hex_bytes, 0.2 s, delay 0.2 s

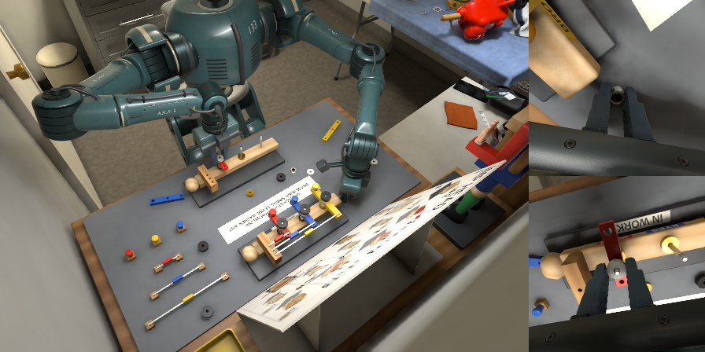R -109 731 604, 0 100 0, 82 0 57, 21. L 247 815 535, 0 100 0, 27 0 96, 15. Base. Camera 1699, 2 80 59, 100 -2 0

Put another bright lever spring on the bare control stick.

800800800800800800FFF800800800800800800FFF800800800
